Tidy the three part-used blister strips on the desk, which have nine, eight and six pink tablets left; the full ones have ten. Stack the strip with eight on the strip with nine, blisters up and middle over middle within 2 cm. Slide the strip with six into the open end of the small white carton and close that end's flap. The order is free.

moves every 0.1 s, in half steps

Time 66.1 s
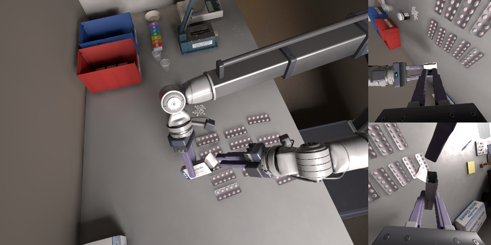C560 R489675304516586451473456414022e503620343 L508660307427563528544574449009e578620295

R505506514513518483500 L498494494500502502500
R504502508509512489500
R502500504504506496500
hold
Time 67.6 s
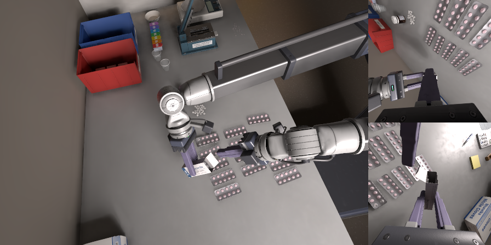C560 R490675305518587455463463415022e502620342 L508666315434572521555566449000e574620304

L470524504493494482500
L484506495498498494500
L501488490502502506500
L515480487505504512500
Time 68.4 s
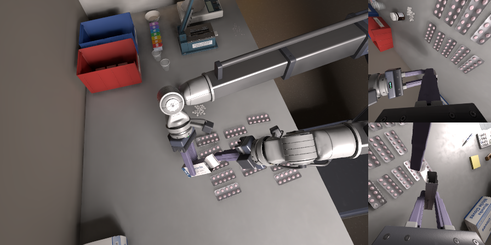C560 R490675305518587455463463415022e502620342 L506665312433571523553567449000e573620300

L495486480502502506500
L491488481502502506500
L489492483
L489496487
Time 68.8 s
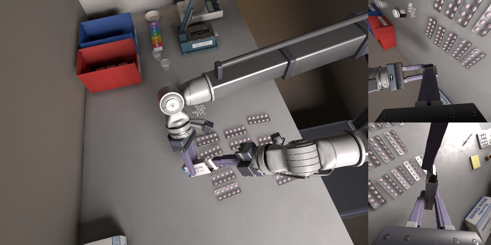C560 R490675305518587455463463415022e502620342 L504663307430567525549570449000e573620296

L487502491500500498500
L488504497498498496500
L490506499498498496500
L492504501498498496500
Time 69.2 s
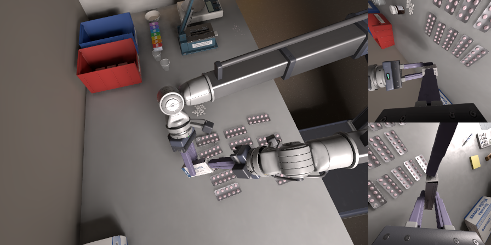C560 R490675305518587455463463415022e502620342 L502664306431569524551569448000e569620295

L494502500
hold
hold
L498500500500498498500
L496500500
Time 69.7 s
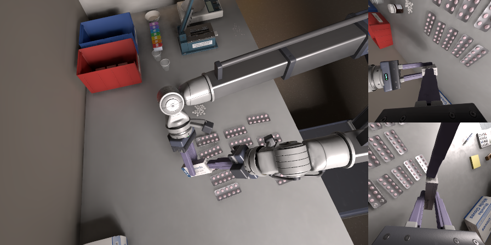C560 R490675305517587455463463415022e502620342 L501664306432570523553568449000e568620296

L496500502
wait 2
R506496500
hold
L504492500500502504500
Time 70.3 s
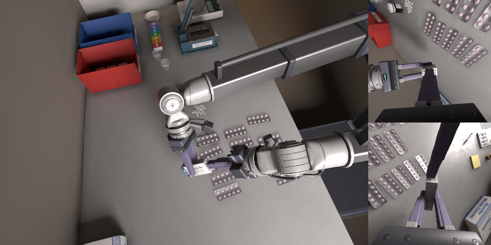C560 R489675305517587455463463415022e502620342 L501665306433570522553567449000e568620296

L516482499503504508500
R502496500498494502500 L532474498505508514540
R498496498496486506500 L548466495503510518540
R496496496497478508500 L545476489495510514540
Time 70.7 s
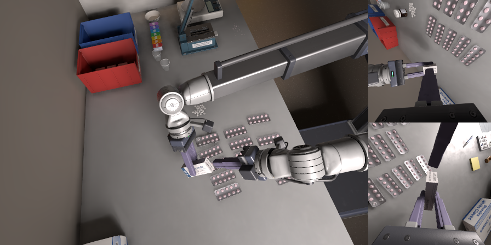C560 R490675305518587454466462414022e502620342 L505661306429565527546572448000e576620293

R494496494495470512500 L531500486482506505540
R494496492493466514500 L517520483470504496540
R494496492493464514500 L511528481463502492540
R494496492493466514500 L509528481463502490540
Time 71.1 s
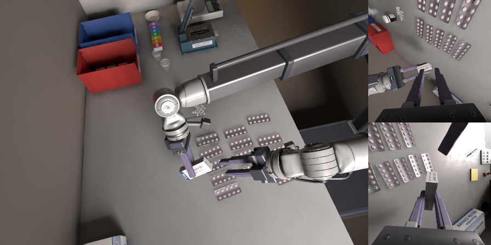C560 R488675304521587455492455411022e499620340 L511663302429568518542562434031e580620295

R494498492493466514500 L507524482463502488533
R494498492493466514500 L507520480463502488500
R494498492493464516500 L509516479461502488500
R494498494493464516500 L509512479463502488500
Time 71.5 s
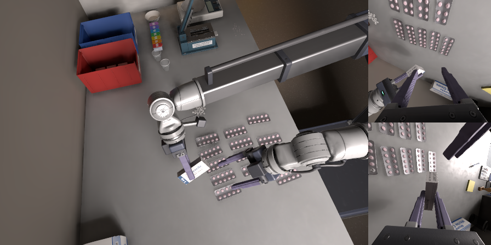C560 R487675302523587456519451415022e496620338 L512668298434576500545539420064e578620301

R496498494493466514500 L509508481463502490500
R494496492493466514500 L509502481463502490500
R494498492493464514500 L509498481461502490500
R494498494493464514500 L509496481467502490500
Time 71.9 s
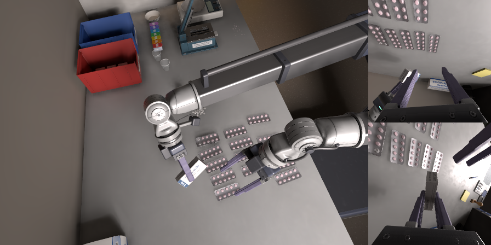C560 R486675300524587457542450424022e493620336 L514669294439578483545517413064e577620307

R494500494491466515500 L505496488476502494500
R494498492491466515500 L505496492484500495500
R496498492493466514500
R494498492493466514500
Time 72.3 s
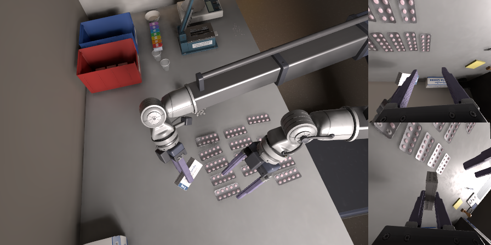C560 R484675299526587459566452442022e491620334 L515669292443577471545500411064e576620311

R494500492493464514500
R494500492493464514500
R496500492493466514500
R496500492493466516500
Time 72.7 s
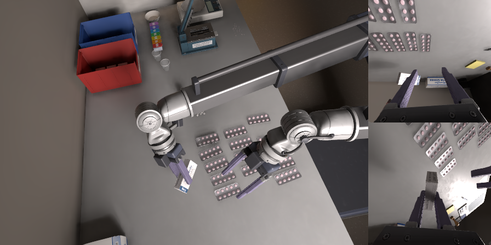C560 R482676297527588461583458464022e489620331 L515669292443577471545500411064e576620311

R496500492493464516500
R494500494493464514500
R494500494493466514500
R494500492493466514500
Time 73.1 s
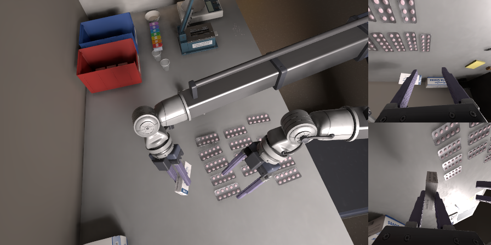C560 R481676296528589463593465486022e487620328 L515669292443577471545500411064e576620311

R494500492493466514500
R494500492493464514500
R494500494491464515500
R494500494491466515500
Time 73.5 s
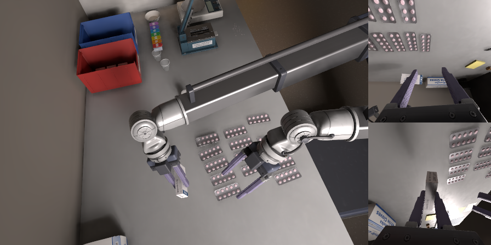C560 R480677294528590465596475511022e486620325 L515669292443577471545500411064e576620311

R494500492493466516500
R496502492493466516500
R496500492493464514500
R494500492493464514500
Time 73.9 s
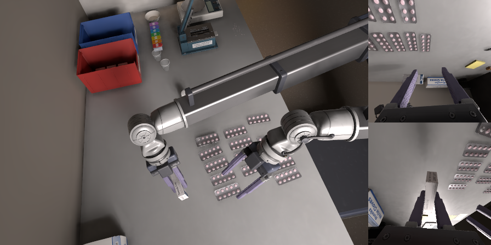C560 R478677293526591467591488539022e485620323 L515669292443577471545500411064e576620311

R494500492493466514500
R496500494493468514500
R496500494493470512500
R496500496495478510500
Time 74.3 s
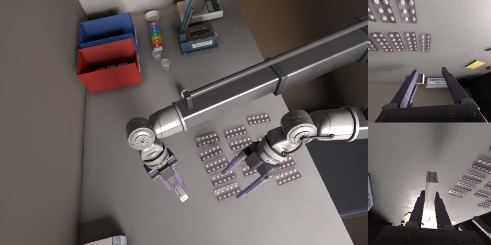C560 R477678291525592468580499560022e484620321 L515669292443577471545500411064e576620311

R498498498496488506500
R500498500
R500498500500498500500
hold
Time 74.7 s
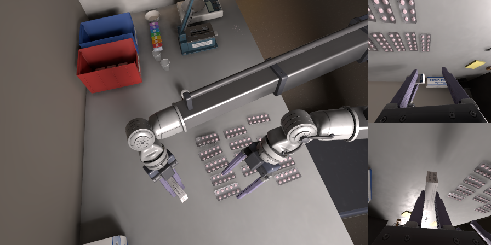C560 R476678291524592469576502564022e484620320 L515669292443577471545500411064e576620311

hold
hold
R502502502 L500502500
R502514502e502518500 L500514500e500518500
